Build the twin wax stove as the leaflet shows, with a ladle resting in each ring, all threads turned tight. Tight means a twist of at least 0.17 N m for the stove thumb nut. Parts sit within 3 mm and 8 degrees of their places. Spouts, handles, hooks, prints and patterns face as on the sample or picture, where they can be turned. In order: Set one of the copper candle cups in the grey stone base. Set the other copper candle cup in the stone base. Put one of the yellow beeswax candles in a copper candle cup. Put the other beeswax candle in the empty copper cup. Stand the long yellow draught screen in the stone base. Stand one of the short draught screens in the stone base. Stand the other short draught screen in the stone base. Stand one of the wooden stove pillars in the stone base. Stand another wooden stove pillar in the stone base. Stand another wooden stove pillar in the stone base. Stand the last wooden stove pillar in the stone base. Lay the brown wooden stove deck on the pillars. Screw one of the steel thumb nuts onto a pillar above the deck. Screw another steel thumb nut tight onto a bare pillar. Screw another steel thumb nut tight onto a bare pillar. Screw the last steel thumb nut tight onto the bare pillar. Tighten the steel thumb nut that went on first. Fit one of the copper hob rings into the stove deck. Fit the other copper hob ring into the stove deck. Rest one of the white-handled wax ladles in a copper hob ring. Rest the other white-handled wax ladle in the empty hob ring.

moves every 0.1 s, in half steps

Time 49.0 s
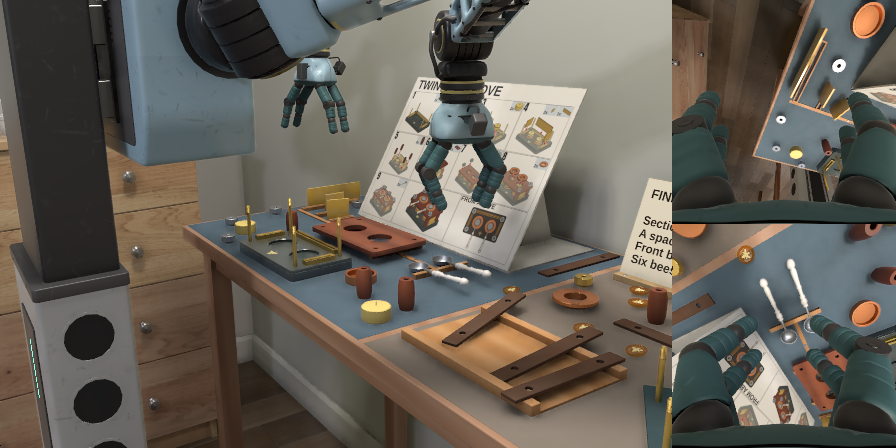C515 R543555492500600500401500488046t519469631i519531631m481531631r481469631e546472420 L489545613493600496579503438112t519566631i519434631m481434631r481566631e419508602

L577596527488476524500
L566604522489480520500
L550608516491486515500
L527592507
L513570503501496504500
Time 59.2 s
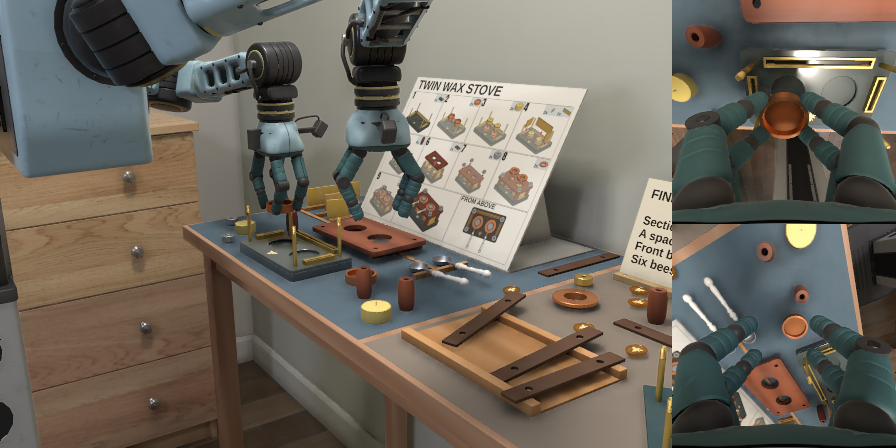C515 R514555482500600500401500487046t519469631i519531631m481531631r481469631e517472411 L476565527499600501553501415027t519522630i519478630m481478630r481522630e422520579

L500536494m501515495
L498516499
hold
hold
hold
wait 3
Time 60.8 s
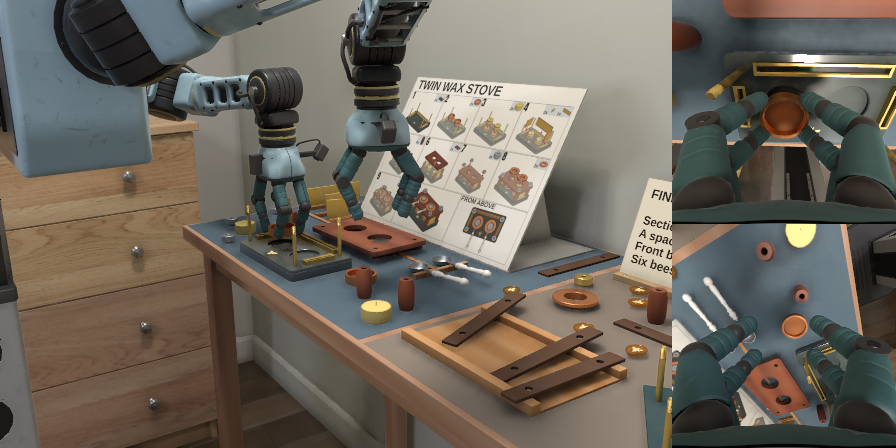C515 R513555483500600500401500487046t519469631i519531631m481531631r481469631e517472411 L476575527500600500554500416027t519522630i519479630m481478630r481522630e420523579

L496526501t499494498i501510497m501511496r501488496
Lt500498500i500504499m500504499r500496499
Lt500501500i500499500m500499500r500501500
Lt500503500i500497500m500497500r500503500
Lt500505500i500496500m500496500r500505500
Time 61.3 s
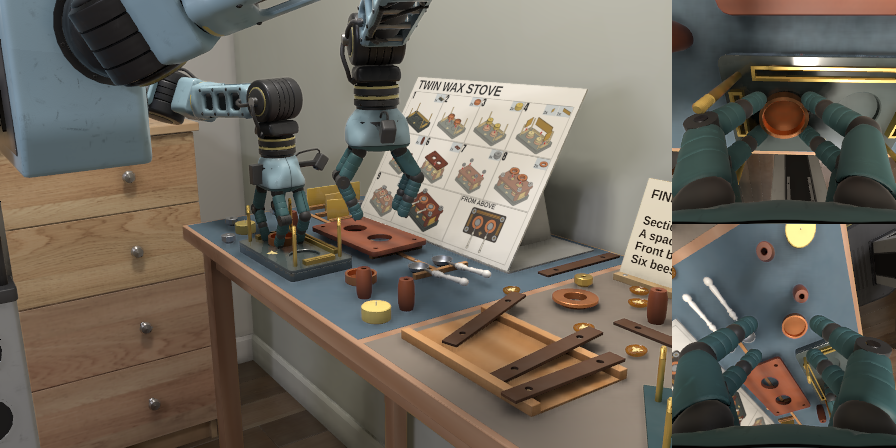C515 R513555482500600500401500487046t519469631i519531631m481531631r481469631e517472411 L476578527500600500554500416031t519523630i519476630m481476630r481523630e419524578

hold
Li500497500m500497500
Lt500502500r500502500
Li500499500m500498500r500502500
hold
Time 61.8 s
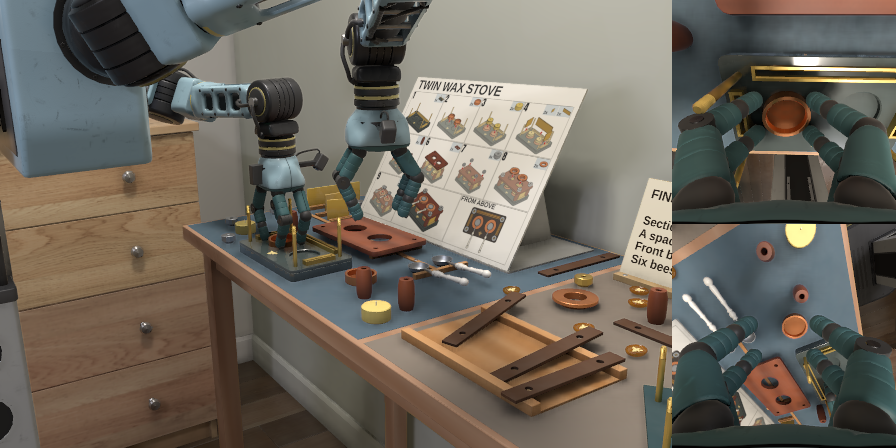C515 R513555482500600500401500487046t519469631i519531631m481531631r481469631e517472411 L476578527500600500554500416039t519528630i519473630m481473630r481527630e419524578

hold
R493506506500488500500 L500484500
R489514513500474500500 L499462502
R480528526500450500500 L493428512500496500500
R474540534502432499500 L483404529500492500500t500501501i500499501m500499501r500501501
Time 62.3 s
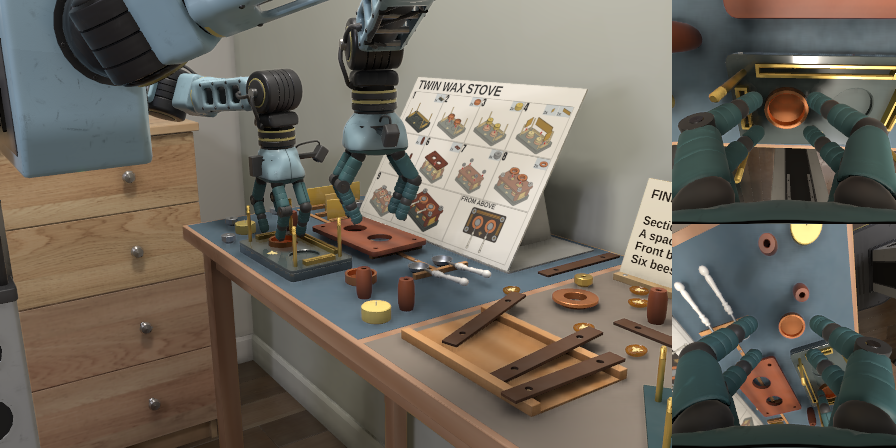C515 R512557484499600500403499475046t519469631i519531631m481531631r481469631e518473414 L476573527500600500554500416039t519528630i519473630m481472630r481528630e420522579

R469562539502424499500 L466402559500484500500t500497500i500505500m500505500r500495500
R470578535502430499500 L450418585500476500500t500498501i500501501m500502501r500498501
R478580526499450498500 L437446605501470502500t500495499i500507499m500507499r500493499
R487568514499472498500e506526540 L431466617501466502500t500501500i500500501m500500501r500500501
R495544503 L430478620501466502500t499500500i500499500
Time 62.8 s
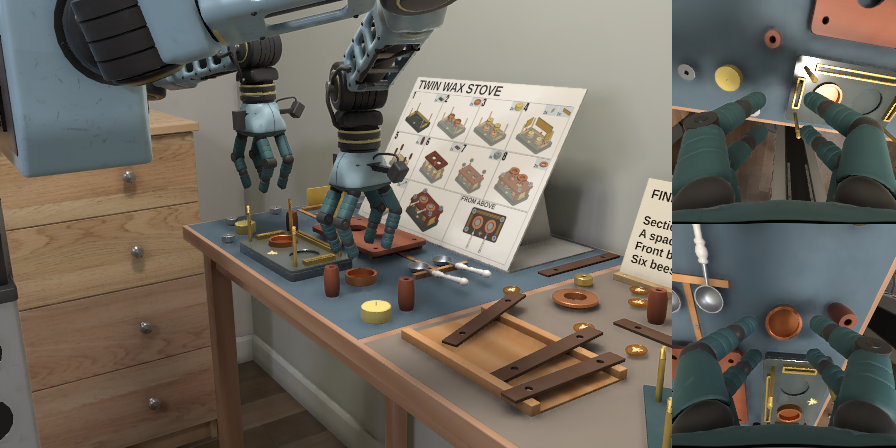C515 R507572491500600499423499436046t519469631i519531631m481531631r481469631e520480425 L466557544501600500567500426032t519525630i519477631m481476630r481524630e404514588

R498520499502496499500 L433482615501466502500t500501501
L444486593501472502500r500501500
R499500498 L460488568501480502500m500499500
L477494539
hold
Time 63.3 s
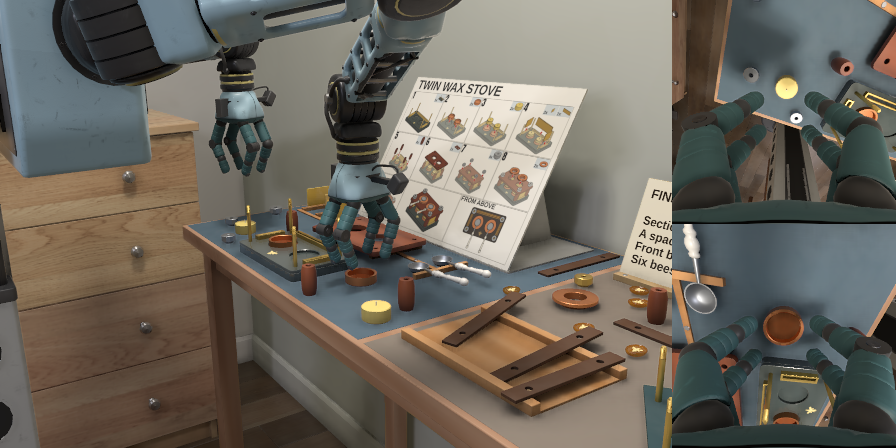C515 R507574491500600500424500435046t519469631i519531631m481531631r481469631e520481426 L456555563500600500580500440036t519526631i519474631m481474631r481526631e385507591

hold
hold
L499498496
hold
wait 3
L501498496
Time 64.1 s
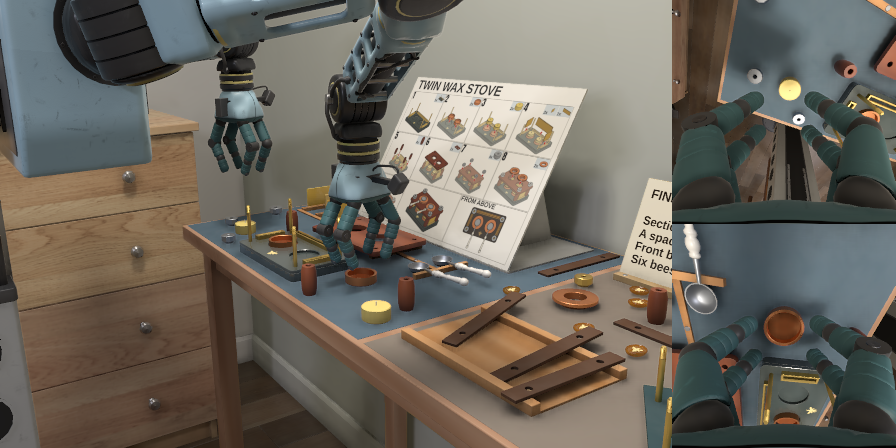C515 R507574491500600500424500435046t519469631i519531631m481531631r481469631e520481426 L456555563500600500580500440036t519526631i519474631m481474631r481526631e385507591

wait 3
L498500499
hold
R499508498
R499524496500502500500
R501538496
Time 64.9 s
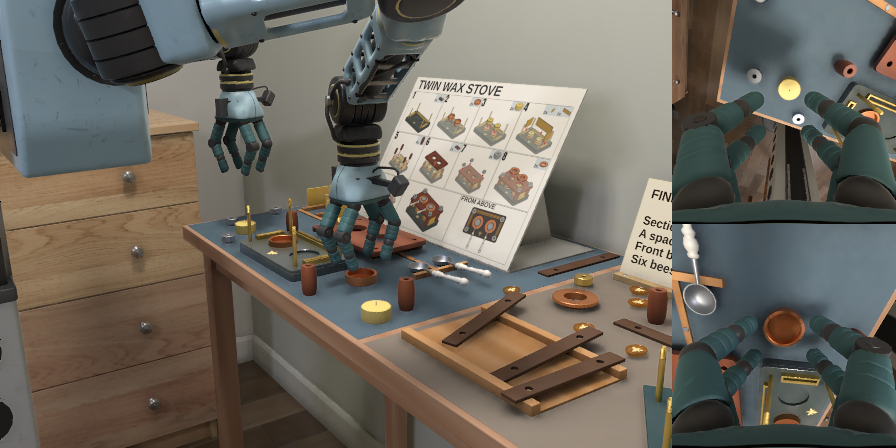C515 R507576491500600500424500435046t519469631i519531631m481531631r481469631e520481427 L456555563500600500580500440036t519526631i519474631m481474631r481526631e385507591

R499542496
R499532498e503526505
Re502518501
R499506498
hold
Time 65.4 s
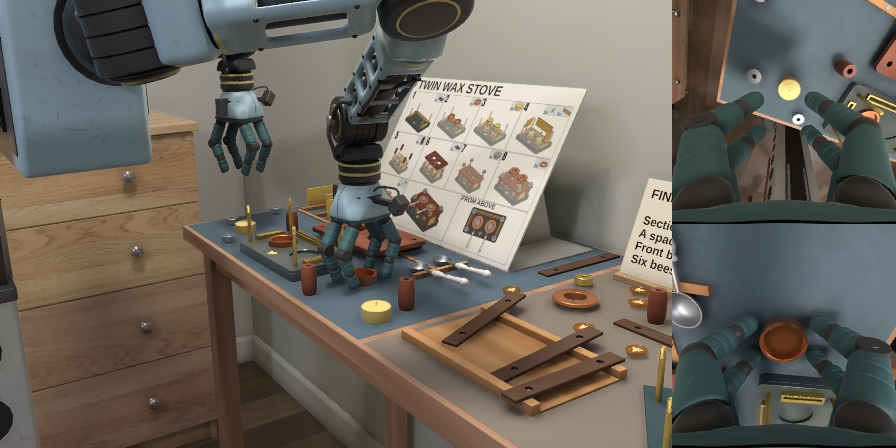C515 R507582491500600500424500436046t519469631i519531631m481531631r481469631e521486428 L456555563500600500580500440036t519526631i519474631m481474631r481526631e385507591

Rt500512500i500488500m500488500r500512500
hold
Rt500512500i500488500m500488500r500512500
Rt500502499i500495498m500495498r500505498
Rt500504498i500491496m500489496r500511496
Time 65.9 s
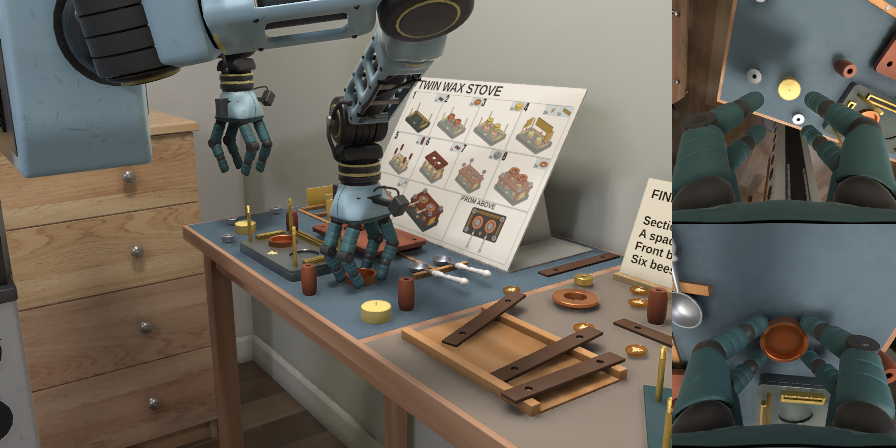C515 R507582491500600500424500436028t519478632i519523632m481524632r481476632e521486428 L456555563500600500580500440036t519526631i519474631m481474631r481526631e385507591

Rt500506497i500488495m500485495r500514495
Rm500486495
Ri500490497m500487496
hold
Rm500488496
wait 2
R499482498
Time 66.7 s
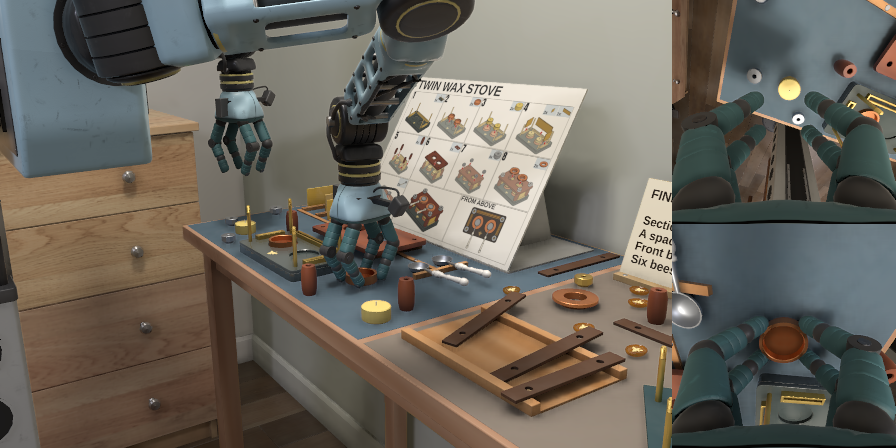C515 R508582491500600500424500436026t519479630i519521630m481523631r481477631e521486428 L456555563500600500580500440036t519526631i519474631m481474631r481526631e385507591

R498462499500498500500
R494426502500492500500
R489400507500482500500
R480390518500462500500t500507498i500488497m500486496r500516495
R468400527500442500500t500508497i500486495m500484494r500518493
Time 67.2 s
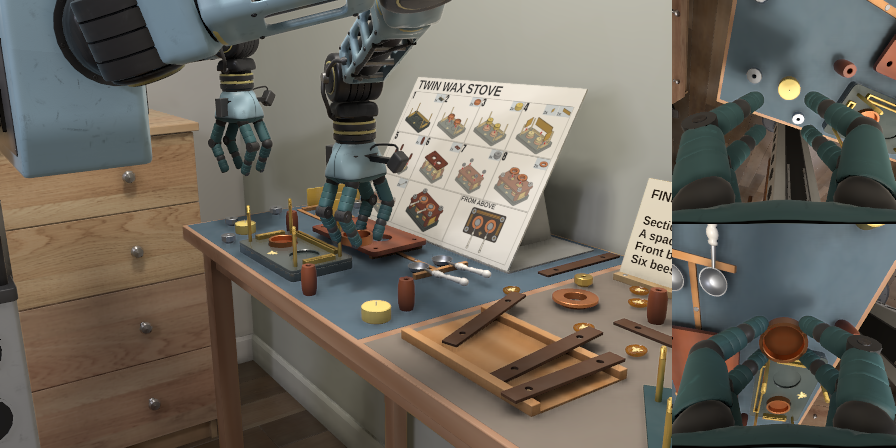C515 R506565493500600500433500426026t519479630i519521630m481523631r481477631e520479424 L456555563500600500580500440036t519526631i519474631m481474631r481526631e385507591

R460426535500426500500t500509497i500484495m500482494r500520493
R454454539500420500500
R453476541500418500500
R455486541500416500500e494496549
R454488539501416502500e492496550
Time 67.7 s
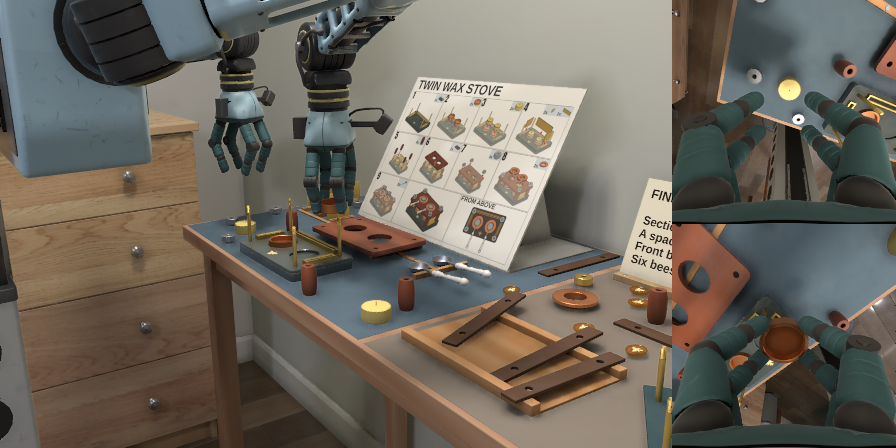C515 R497557501501600500484500401025t519479630i519521630m481522631r481477631e519476432 L456555563500600500580500440036t519526631i519474631m481474631r481526631e385507591

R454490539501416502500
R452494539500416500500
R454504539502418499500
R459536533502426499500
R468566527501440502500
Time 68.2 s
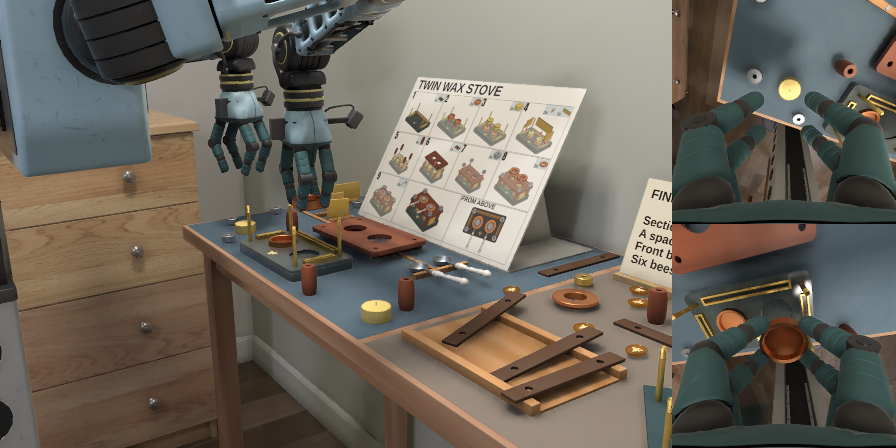C515 R488558509500600500537500407025t519479630i519521630m481522631r481477631e517477443 L456555563500600500580500440036t519526631i519474631m481474631r481526631e385507591

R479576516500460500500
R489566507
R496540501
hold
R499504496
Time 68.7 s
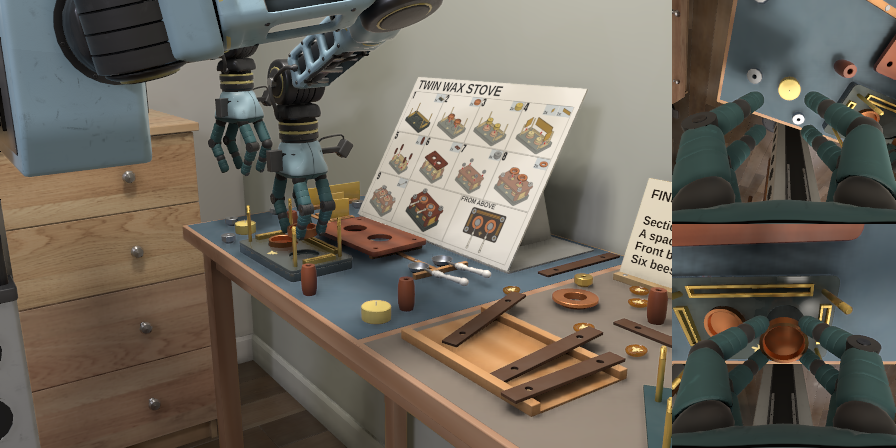C515 R486570512500600500553499415025t519479630i519521630m481522631r481477631e516484449 L456555563500600500580500440036t519526631i519474631m481474631r481526631e385507591

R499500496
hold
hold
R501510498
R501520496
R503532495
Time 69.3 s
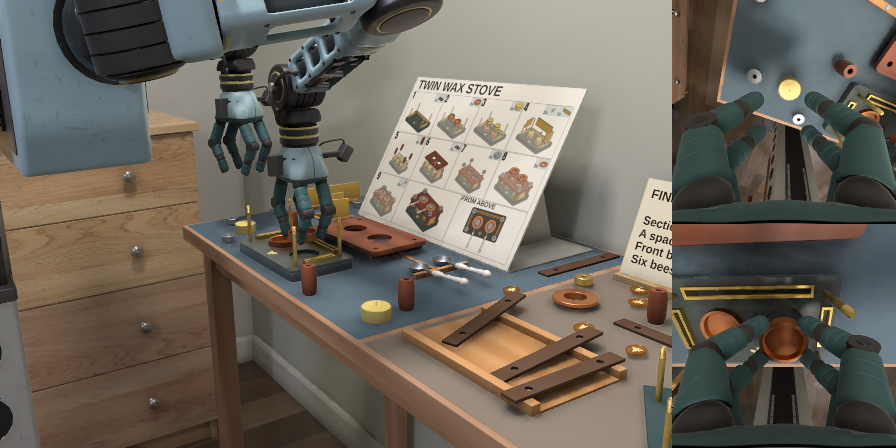C515 R486572511500600500553500415025t519479630i519521630m481522631r481477631e516485449 L456555563500600500580500440036t519526631i519474631m481474631r481526631e385507591

R501536496
R501534496
R499526498t499506498i501488496m501486495r501515495
R499516498t500502500i500496499m500495499r500505499
Rt500499500i500501500m500501500r500499500
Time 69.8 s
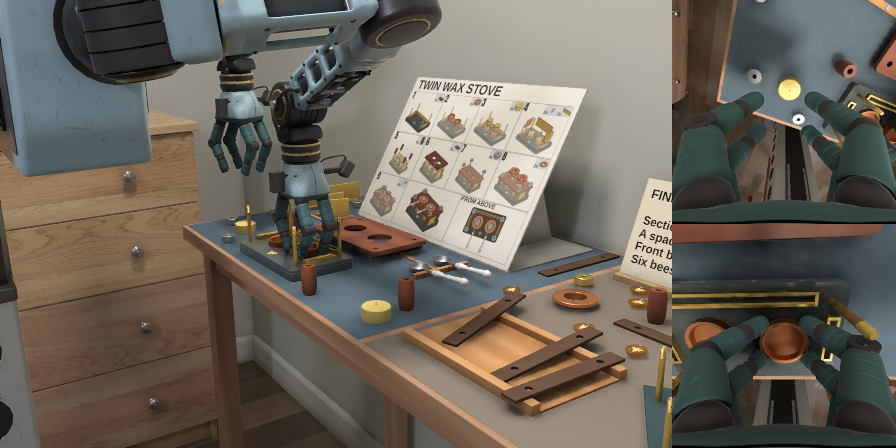C515 R486578511500600500553500415027t519479630i519522631m481523631r481477631e516488450 L456555563500600500580500440036t519526631i519474631m481474631r481526631e385507591

Rt500497500i500503500m500503500r500496500
Rt500495500i500504500m500505500r500494500
Rt500493500i500507500m500506500r500493500
Rt500494501i500508501m500507501r500493501
Ri500508501m500507501r500493501
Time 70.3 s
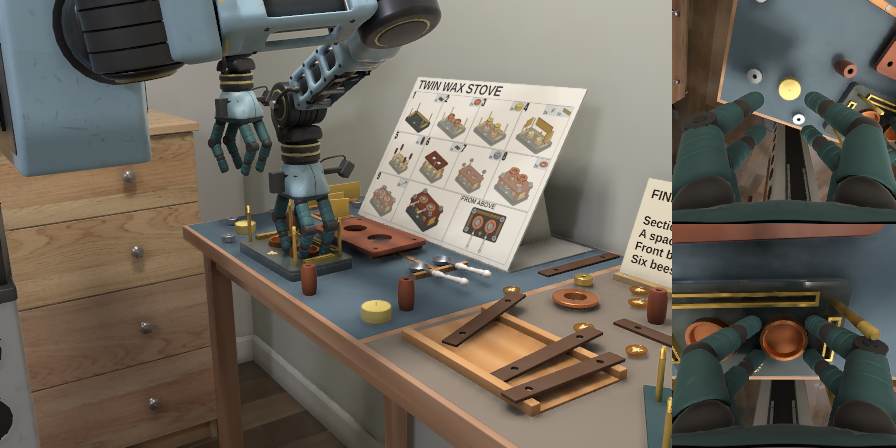C515 R486578511500600500553500415040t519472630i519528631m481528631r481472630e516488450 L456555563500600500580500440036t519526631i519474631m481474631r481526631e385507591

Ri500507501
Rt499498501m500505501r500495501
Ri500504500m500504500
hold
Ri500502500
Ri500501500m500501500
Rt500498500
R499494496m500500501r500498500
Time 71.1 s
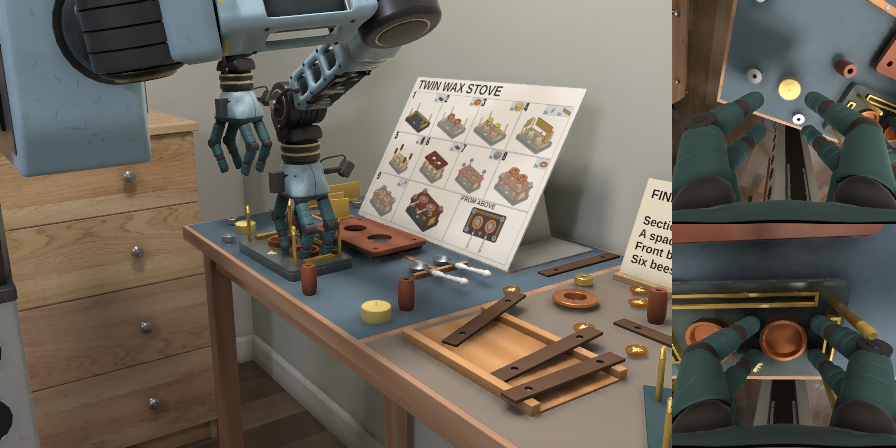C515 R486578511500600500553500415045t518471631i519532631m481532631r481469631e516488450 L456555563500600500580500440036t519526631i519474631m481474631r481526631e385507591

R501478496i500500501
R504448491t500501500i500499500m500499500r500501500
R508414481500502500500t500507499i500491498m500491498r500510498e505448465
R516400459500504500500t500511498i500485497m500485497r500517497
R531412428500506500500t500503500i500496500m500495500r500505500
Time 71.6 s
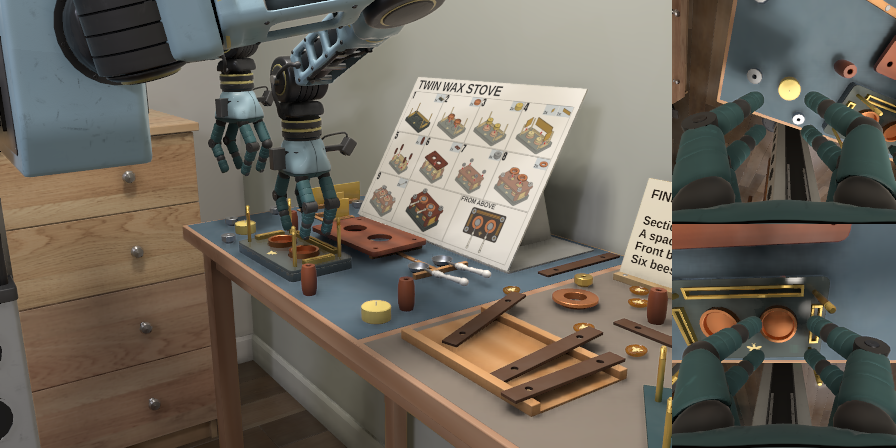C515 R487569510500600500552500415039t518473631i519528631m481529631r481472631e517481445 L456555563500600500580500440036t519526631i519474631m481474631r481526631e385507591

R544444400500510500500t500504499i500494499m500494499r500505499
R552482383499512502500t500497501i500504501m500504501r500495501
R556510374499514502500i500503501r500496501
R555526372498514501500e500514366
R555532372498514501500e489516362
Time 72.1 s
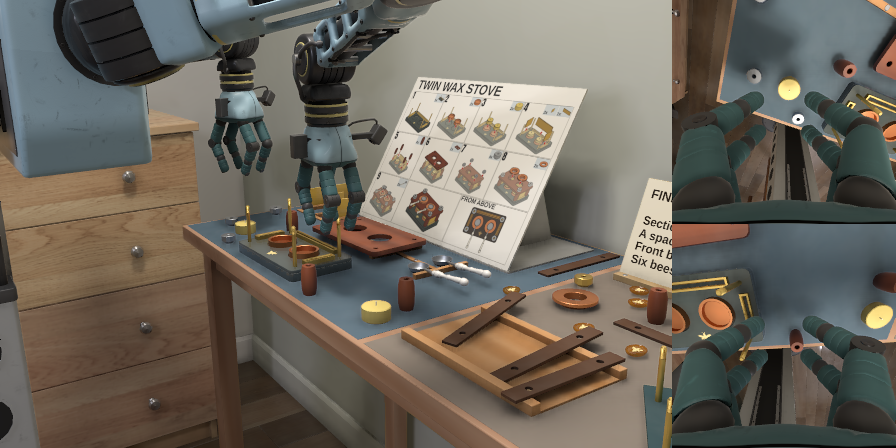C515 R498562486500600501545501411034t518475631i519525631m481525631r481475631e520479418 L456555563500600500580500440036t519526631i519474631m481474631r481526631e385507591

R553534372498512501500e478534359
R554536374498512501500e465556358
R554536376498512501500e451570360
R546540393498512499500
R532542425
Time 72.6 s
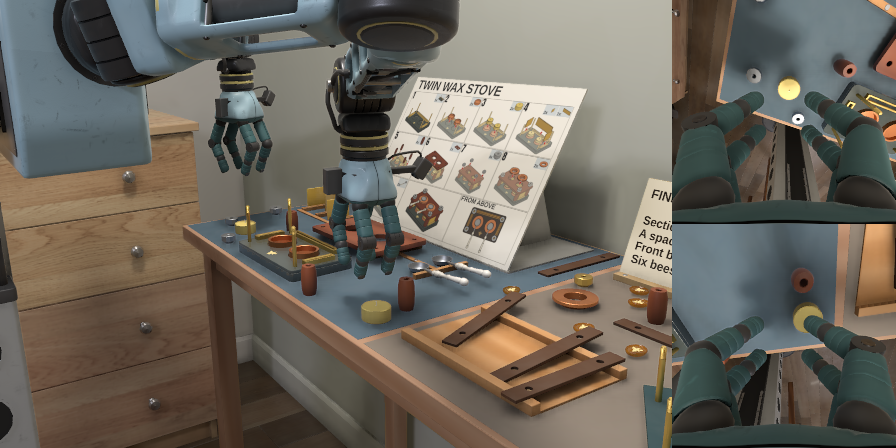C515 R509569462499600501537501407035t518474631i519526631m481526631r481474631e512489389 L456555563500600500580500440036t519526631i519474631m481474631r481526631e385507591

R516536459
hold
R500510494
hold
hold
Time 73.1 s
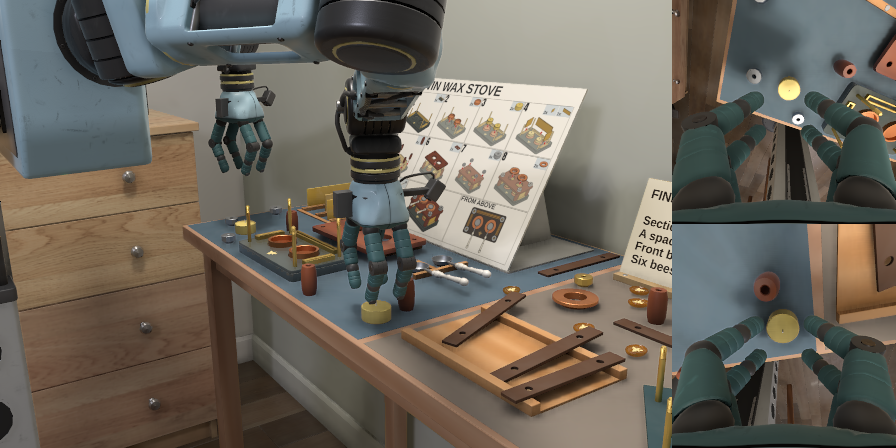C515 R511574457500600500535500406035t518474631i519526631m481526631r481474631e510492385 L456555563500600500580500440036t519526631i519474631m481474631r481526631e385507591

hold
R499516502500502500500
R499532504
R499542504
R498538501
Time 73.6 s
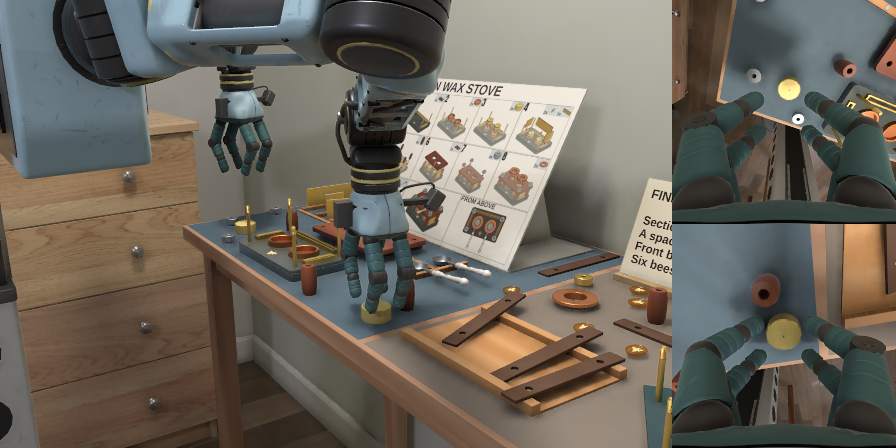C515 R512578457500600500534500406035t518474631i519526631m481526631r481474631e511493387 L456555563500600500580500440036t519526631i519474631m481474631r481526631e385507591

R498526499
hold
hold
Rt500506500i500494500m500495500r500506500
Rt500512500i500488500m500489500r500512500
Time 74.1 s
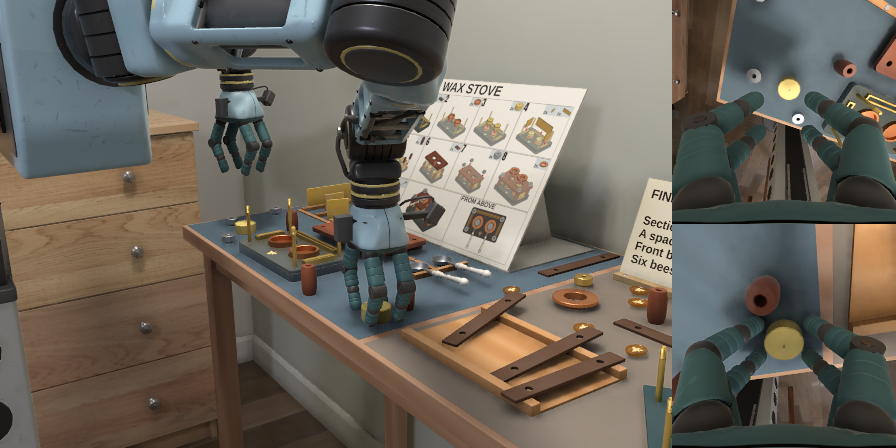C515 R511581457500600500534500406033t518475631i519525631m481525631r481475631e512494388 L456555563500600500580500440036t519526631i519474631m481474631r481526631e385507591

Ri500488500m500489500
Rt500501500i500497500m500498500r500503500
Rt500504499i500493498m500493498r500507498
Rt500507497i500488495m500488495r500512495
hold
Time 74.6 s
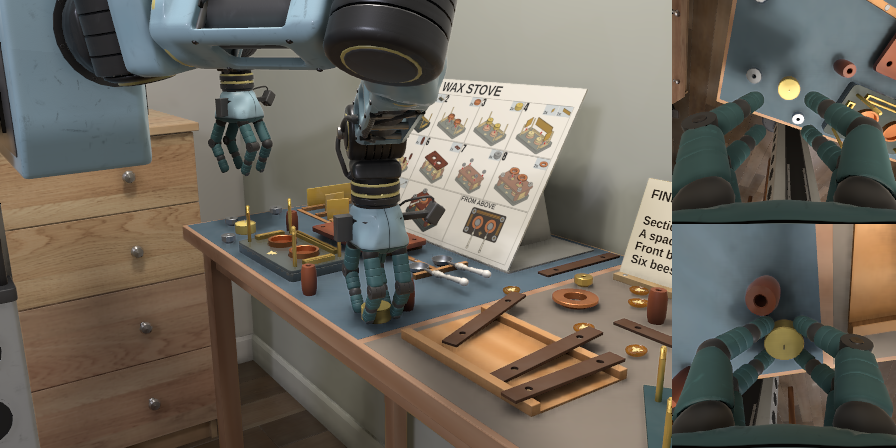C515 R511581457500600500534500406014t518485631i519515631m481517630r481484631e512494388 L456555563500600500580500440036t519526631i519474631m481474631r481526631e385507591

Rt500505498i500492497m500491497r500509497
Ri500492497r500509497
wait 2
R498482501t500505498i500491497m500491497r500510496
R497464503500498500500
R490436517500484500500i500491496m500490497r500511496
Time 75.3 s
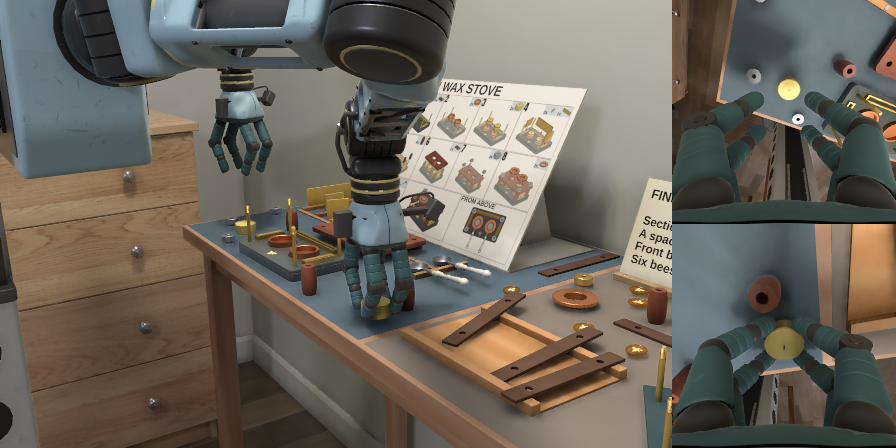C515 R511579457500600500535500406013t518485630i519515630m481516630r481484630e511493387 L456555563500600500580500440036t519526631i519474631m481474631r481526631e385507591

R482422534500466500500t500505498i500490496
R472430557500444500500t500506498i500489496m500489496r500512496
R463450574500430500500i500488495m500488495r500513495
R460468585500420500500
R457474588500418500500
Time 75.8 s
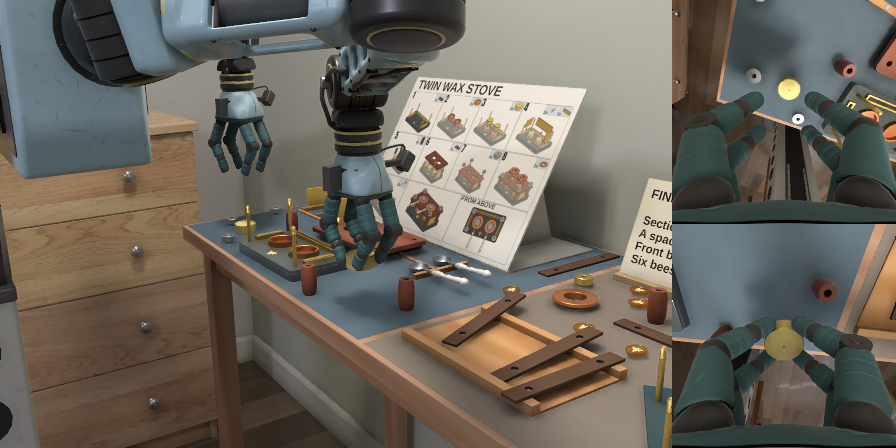C515 R506567469500600500567500426012t519485630i519514630m481516630r481484630e516488397 L456555563500600500580500440036t519526631i519474631m481474631r481526631e385507591

R457476588500416500500t500507498
R455474588502416499500
R457474588502416501500e516480599
R457474588502416501500
R457474588501418502500
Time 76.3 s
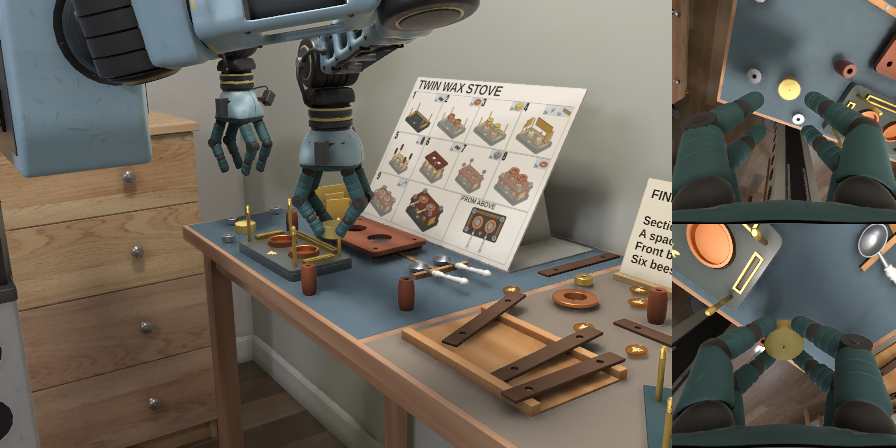C515 R497561487500600500597500477012t519486630i519514630m481516630r481484630e521484418 L456555563500600500580500440036t519526631i519474631m481474631r481526631e385507591

R457476588502418499500
R456476586502418499500
R458482583502418499500 L499498498
R462510576502424501500
R467540564502436501500
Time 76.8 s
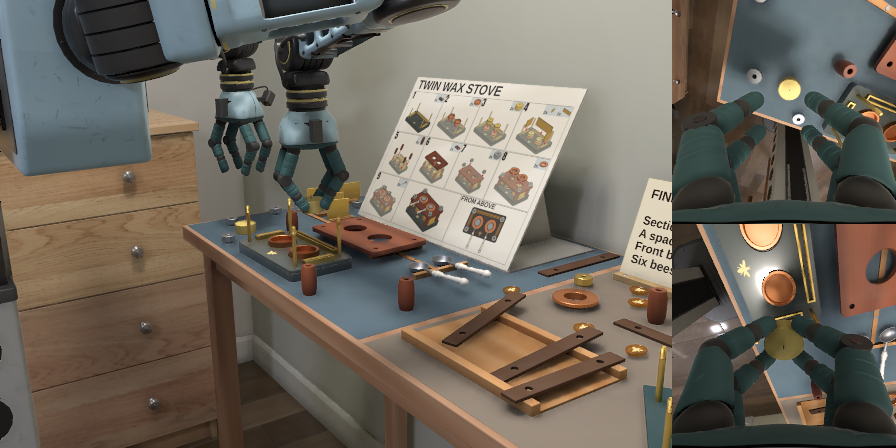C515 R489558506500600500594500535012t519486630i519514630m481516630r481484630e519483438 L456555563500600500580500440036t519526631i519474631m481474631r481526631e385507591

R478558543502458499500
R489556521502478499500
R497538505
hold
hold
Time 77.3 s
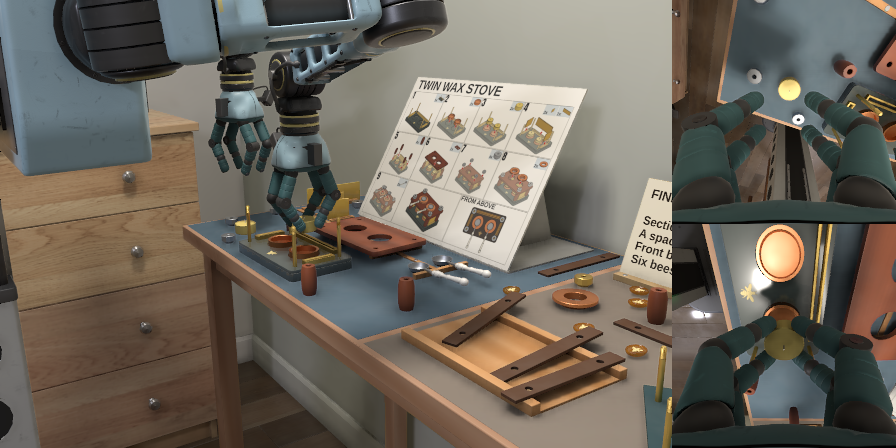C515 R486567512500600500585500553012t519486630i519514630m481516630r481484630e518489446 L456555563500600500580500440036t519526631i519474631m481474631r481526631e385507591

hold
hold
R497508497
R495520497e498502507
R495534497
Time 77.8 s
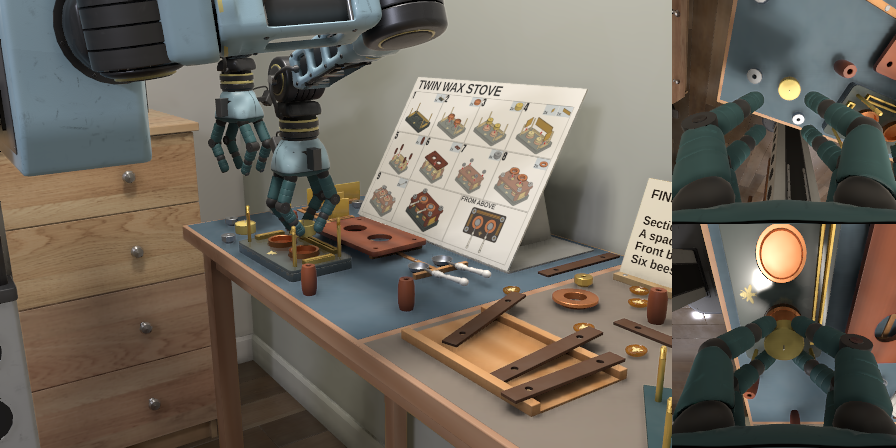C515 R486569511500600500585500553012t519486630i519514630m481516630r481484630e518489446 L456555563500600500580500440036t519526631i519474631m481474631r481526631e385507591

R495542497
R497538497
R497528497t500505498i500492497m500491497r500510496
Rt500502499i500497499m500497499r500503499
R499506498t500499500i500501500m500501500r500499500
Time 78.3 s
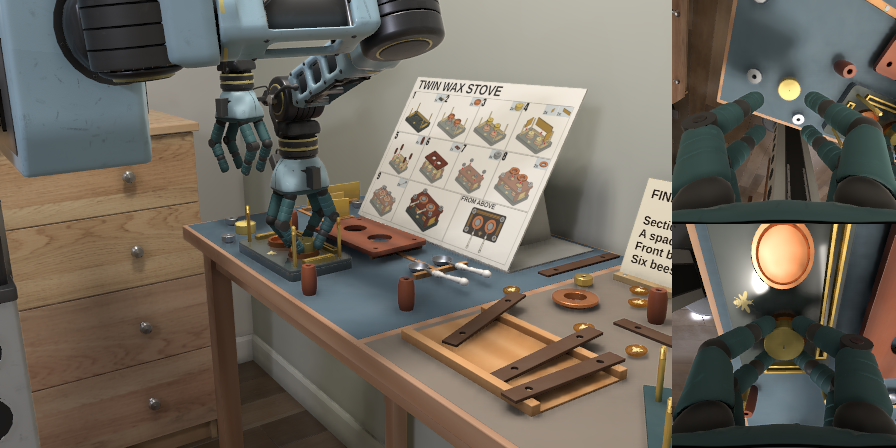C515 R485576511500600500585500552013t519485630i519515630m481516630r481484630e517492448 L456555563500600500580500440036t519526631i519474631m481474631r481526631e385507591

Rt500497500i500503500m500503500r500497500
Rt500495500i500505500m500505500r500495500
Rt500491500i500508500m500508500r500492500
Rt500492501i500508501m500509501r500491501
Rt500495501i500505501m500504501r500494501
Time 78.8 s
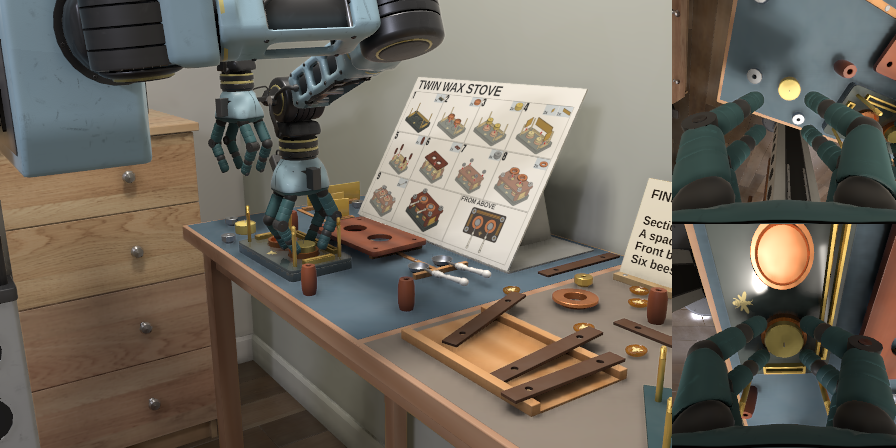C515 R485576511500600500585500552030t519476631i519523631m481525631r481476631e517492448 L456555563500600500580500440036t519526631i519474631m481474631r481526631e385507591

Rr500498501
Rm500499500
Rr500501500
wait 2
R499482496 L499514490500502500500
R501460496 L499532482500506500500
R507424488500504500500 L498568478
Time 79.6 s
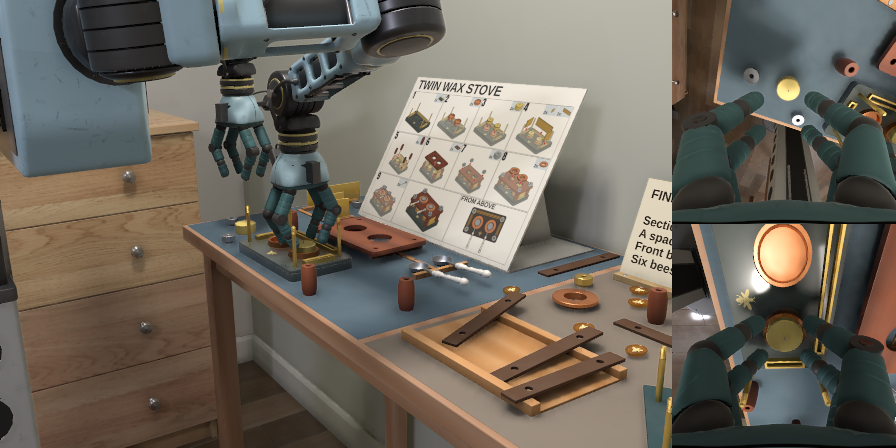C515 R485572511500600500585500552033t519475631i519525631m481524631r481476631e517491447 L456558562500600500579500438036t519526631i519474631m481474631r481526631e385508591

R521398476500510500500 L499592480501506498500
R546398453500520500500 L496592486
R569416432500530500500 L498572492
R589448413498540501500 L499542496500502500500
R599472404498546501500
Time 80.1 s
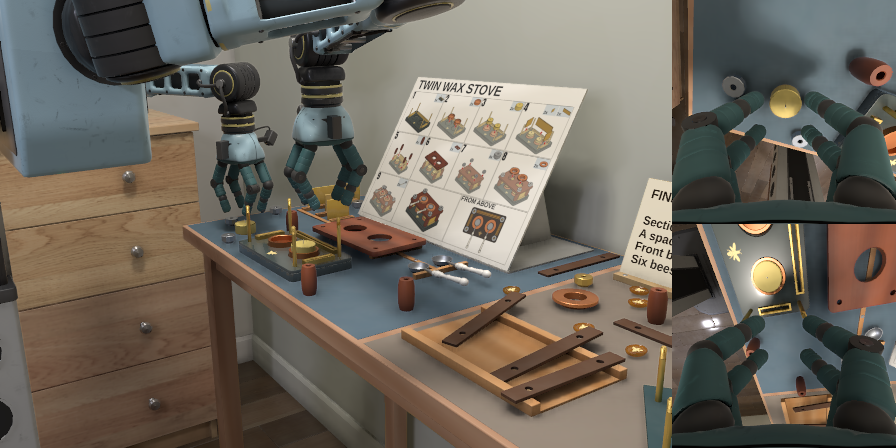C515 R497555500500600501593500536033t519475631i519525631m481524631r481476631e520483431 L456573560500600500577500437036t519526631i519474631m481474631r481526631e385513589

R604490398498548501500e501498378
R605498396498548501500e492500382
R605500396498548501500
R605500396498548499500
R604500398499548498500
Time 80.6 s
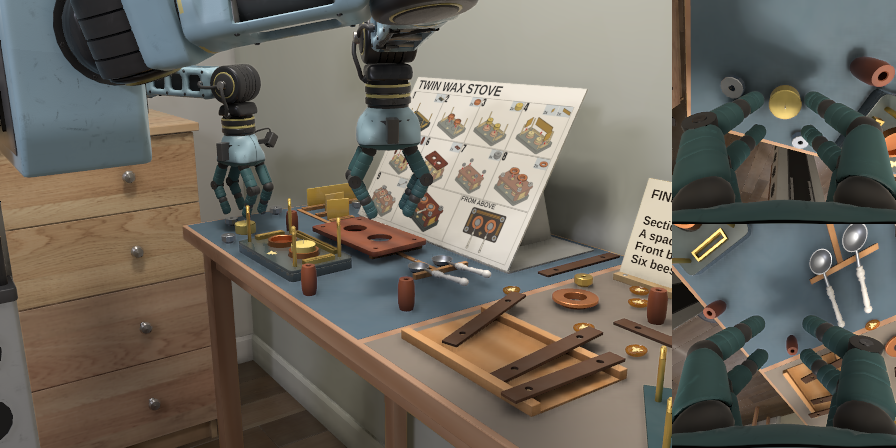C515 R519555479499600501600501503033t519475631i519525631m481524631r481476631e519483406 L456574560500600500577500436036t519526631i519474631m481474631r481526631e385513589

R599500404498546499500
R581502421498536499500
R557500442498526499500 L498500499
R532500465
R512500484499508498500
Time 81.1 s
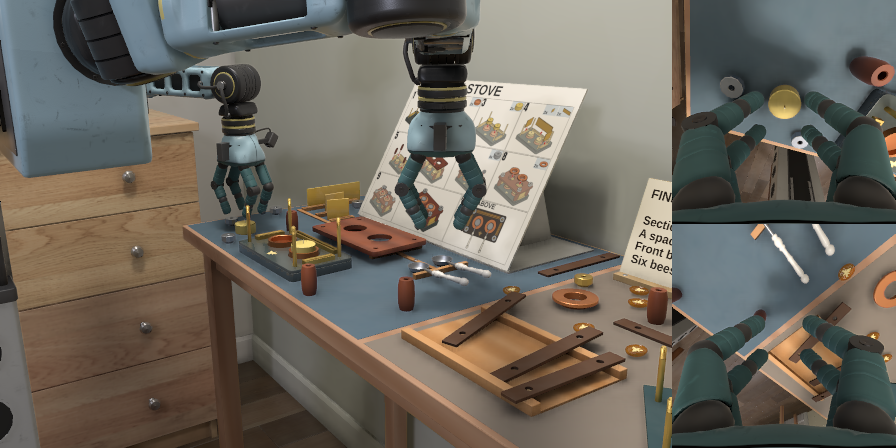C515 R533555466500600500598500481033t519475631i519525631m481524631r481476631e514486393 L456574560500600500577500436036t519526631i519474631m481474631r481526631e385513589

R503500495
hold
R498500499500500500500
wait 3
R498498501
hold
L498500501
hold
hold
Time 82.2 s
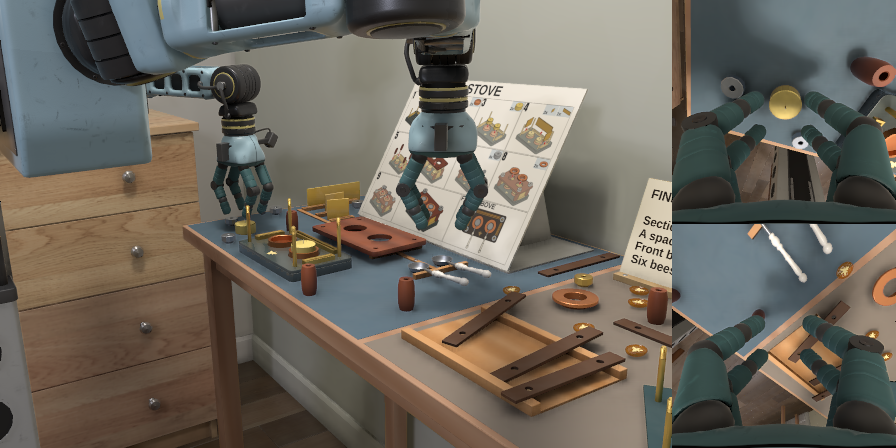C515 R533555466500600500598500480033t519475631i519525631m481524631r481476631e514486393 L456574560500600500577500436036t519526631i519474631m481474631r481526631e385513589

L498514499
L498530499
L499540498
L499540498
L498526501
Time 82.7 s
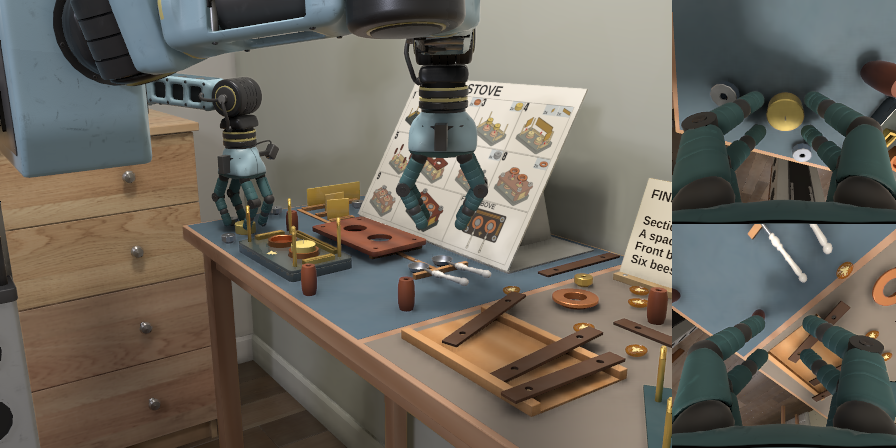C515 R533555466500600500598500480033t519475631i519525631m481524631r481476631e514486393 L456579560500600500577500436036t519526631i519474631m481474631r481526631e386515589

hold
hold
L498500499t500493500i500506500m500507500r500494500
Lt500487500i500512500m500513500r500488500
L499500498502500499500r500488500
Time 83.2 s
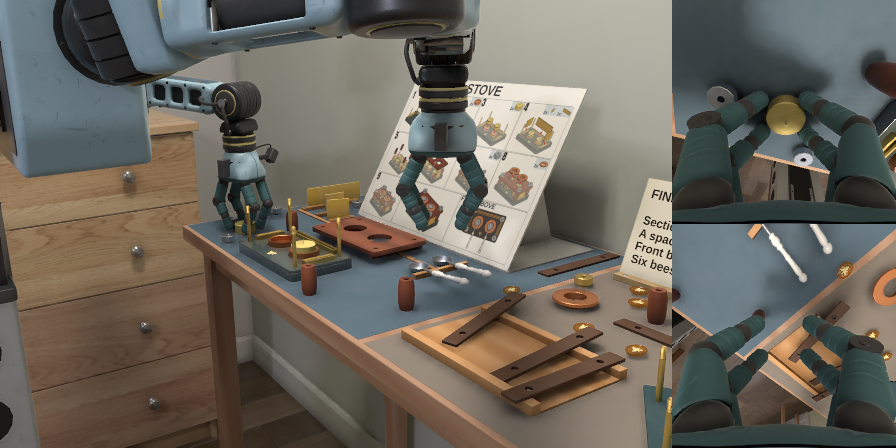C515 R533555466500600500598500480033t519475631i519525631m481524631r481476631e514486393 L456581560500600500577500436021t519518631i519480631m481481632r481519631e385515589

Lt500497499i500504499m500505499r500496499
Lt500495497i500508497m500509496r500492497
Lt500492496i500513495m500514494r500487495
Lt500491496m500515494r500486494
Lt500492497
